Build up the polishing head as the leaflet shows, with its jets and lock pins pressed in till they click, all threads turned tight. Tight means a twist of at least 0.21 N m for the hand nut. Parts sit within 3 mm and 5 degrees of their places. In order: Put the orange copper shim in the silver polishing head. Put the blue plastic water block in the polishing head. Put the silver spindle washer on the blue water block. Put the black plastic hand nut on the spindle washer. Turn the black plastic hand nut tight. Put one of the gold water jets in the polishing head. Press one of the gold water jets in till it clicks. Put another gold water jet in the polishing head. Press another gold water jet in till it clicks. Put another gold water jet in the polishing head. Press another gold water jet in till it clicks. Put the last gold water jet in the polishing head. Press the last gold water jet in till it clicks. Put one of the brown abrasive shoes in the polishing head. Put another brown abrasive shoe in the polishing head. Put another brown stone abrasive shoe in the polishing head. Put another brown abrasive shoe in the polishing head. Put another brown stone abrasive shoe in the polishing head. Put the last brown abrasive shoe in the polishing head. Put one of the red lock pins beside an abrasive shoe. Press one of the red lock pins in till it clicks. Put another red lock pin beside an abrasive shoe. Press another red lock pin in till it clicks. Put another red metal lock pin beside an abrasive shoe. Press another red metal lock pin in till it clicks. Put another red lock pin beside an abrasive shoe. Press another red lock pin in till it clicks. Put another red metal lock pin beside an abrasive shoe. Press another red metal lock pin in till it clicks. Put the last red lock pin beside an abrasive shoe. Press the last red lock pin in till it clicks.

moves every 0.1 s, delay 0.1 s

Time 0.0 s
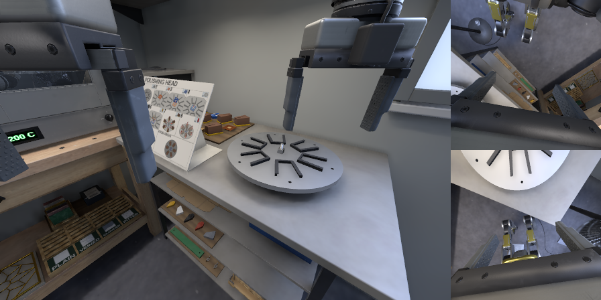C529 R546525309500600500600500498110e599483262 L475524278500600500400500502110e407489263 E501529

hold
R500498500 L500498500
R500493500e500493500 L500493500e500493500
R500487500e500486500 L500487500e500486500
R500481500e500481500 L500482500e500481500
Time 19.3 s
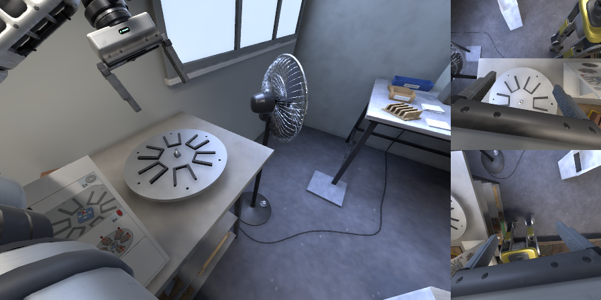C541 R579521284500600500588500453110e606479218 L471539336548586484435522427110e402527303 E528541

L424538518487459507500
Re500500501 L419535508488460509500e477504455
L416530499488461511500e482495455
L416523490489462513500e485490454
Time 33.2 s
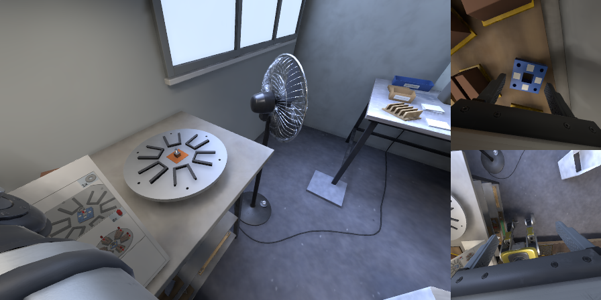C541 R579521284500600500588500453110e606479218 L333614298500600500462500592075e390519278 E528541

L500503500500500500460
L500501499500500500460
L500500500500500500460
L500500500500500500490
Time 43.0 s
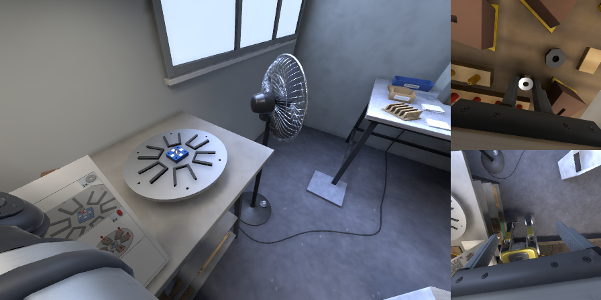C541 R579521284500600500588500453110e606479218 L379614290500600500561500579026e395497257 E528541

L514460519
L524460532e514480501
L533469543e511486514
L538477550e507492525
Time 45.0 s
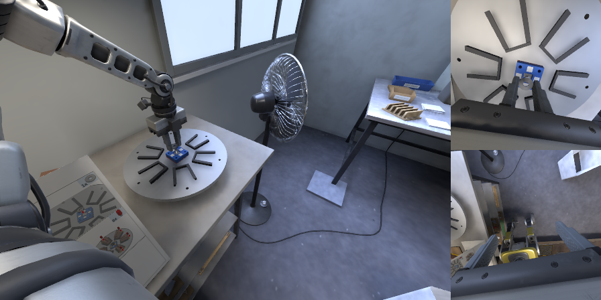C541 R579521284500600500588500453110e606479218 L463595361500600499561501579026e430498313 E528541

hold
hold
hold
L500502500
L500505500
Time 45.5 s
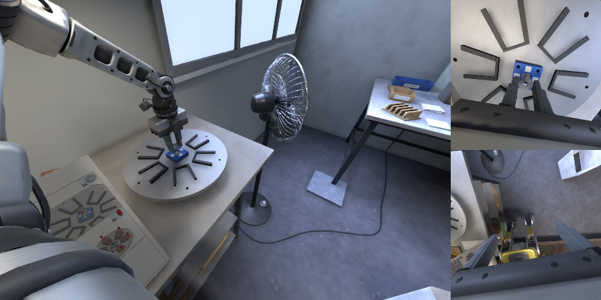C541 R579521284500600500588500453110e606479218 L463596361500600500561500579026e430498314 E528541

L500507500
L500507501
L500505501
L500502500
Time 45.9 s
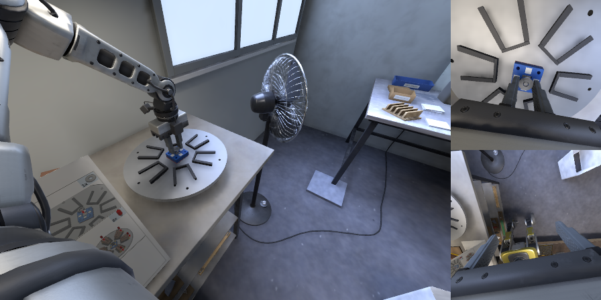C541 R579521284500600500588500453110e606479218 L463599361500600500561500579026e431499315 E528541

hold
hold
L500504500
L500508500
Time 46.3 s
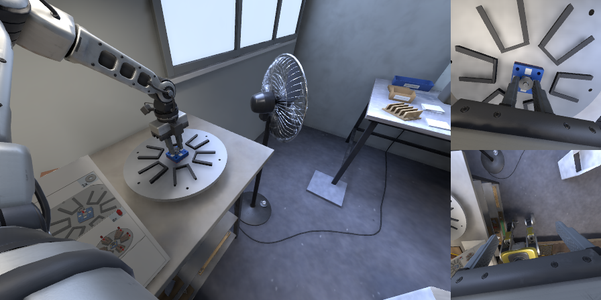C541 R579521284500600500588500453110e606479218 L463600361500600500561500579026e431500315 E528541

L500506500
hold
L500501500
hold
L500501500500500500510
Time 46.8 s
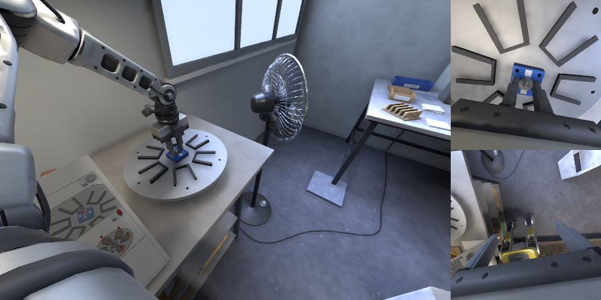C541 R579521284500600500588500453110e606479218 L463601361500600500561500579026e431500316 E528541

L500501500500500500509
hold
hold
L500499500
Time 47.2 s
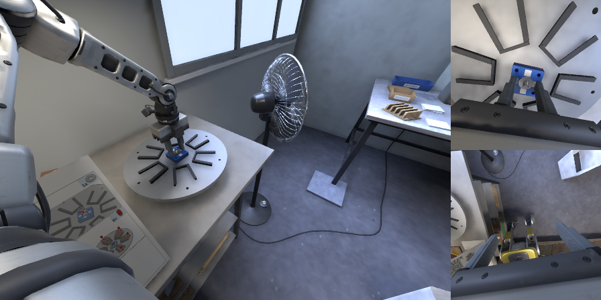C541 R579521284500600500588500453110e606479218 L463601361500600500561500579035e431500316 E528541

L500490500
L497479498500499500500
L479476487500494500500
L460480476500487500500
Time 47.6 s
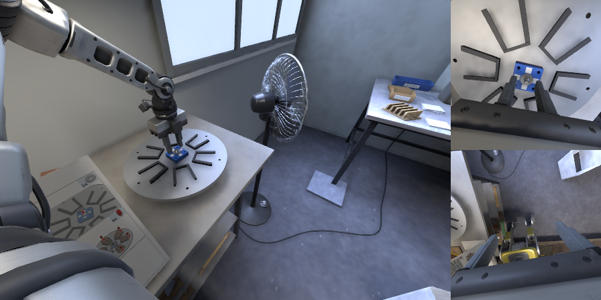C541 R579521284500600500588500453110e606479218 L459594359500600500558500581035e427496311 E528541

L449491468500482500500
L445501465500479500503
L443507464499479500500e476489465
L442508464499479500500e483488467
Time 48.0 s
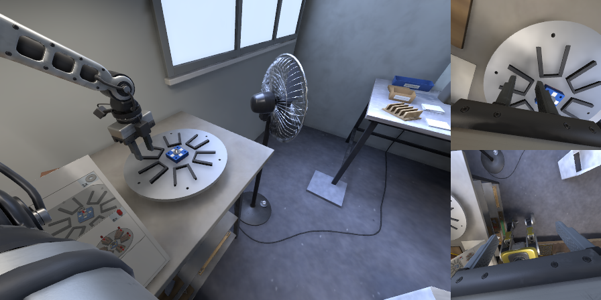C541 R579521284500600500588500453110e606479218 L436593345501600500532499595038e413491295 E528541

L442508464500479501500e486489468
L442508464500479501500e489491470
L441508464499480501500e490493472
L442507464499480501503
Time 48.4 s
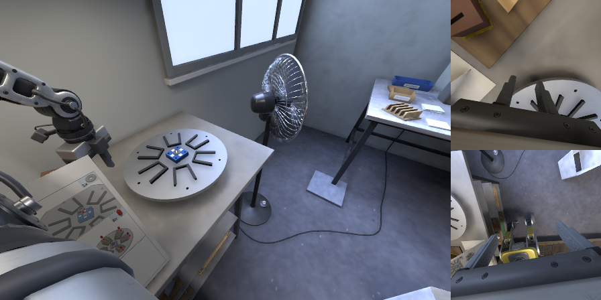C541 R579521284500600500588500453110e606479218 L414596331501600500505500600038e408488284 E528541

L442507464500479501500
L442508464500479501500
L442510465500478501500
L446514467499478500500
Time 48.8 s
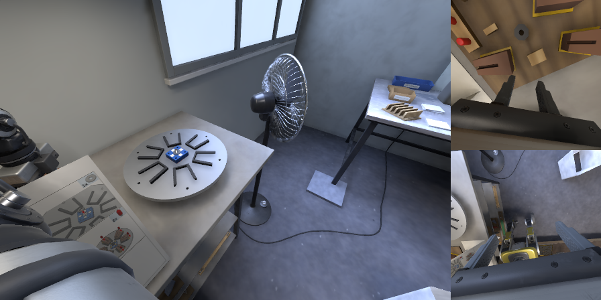C541 R579521284500600500588500453110e606479218 L389600315500600501473499596041e403488273 E528541

L460521475499485500500
L475525484
L489517493500499501500
L497506498
